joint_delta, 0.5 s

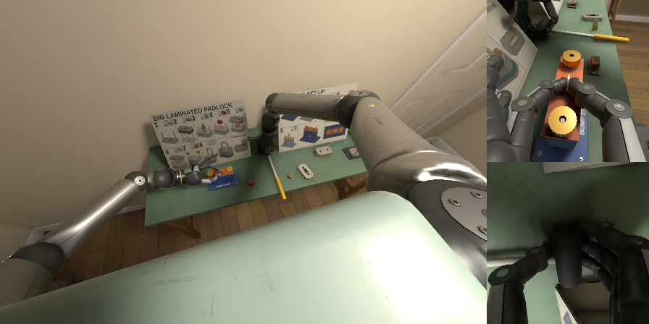R joints 72 34 -101 67 -63 -7 125, 590 -275 871, 3 0 -100, 100 -4 3, 26, tips 0 -23 145, 23 21 146, 0 21 146, -23 21 146. L joints 33 40 -62 88 -36 22 115, 482 -7 952, 6 -94 -34, -100 -5 -3, 0, tips 0 8 144, 23 -77 145, 0 -5 147, -23 -77 145. Torso joints 889. Base. Head -16 58. Camera 122 -20 1600, 50 -15 -85, -28 -96 0

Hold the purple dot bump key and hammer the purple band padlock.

R520516513534470497516485t500523491i500489496m500488496r500488496 L500501500501500500500500t500481490i500500500m500534476r500500500 B500500500 E501500
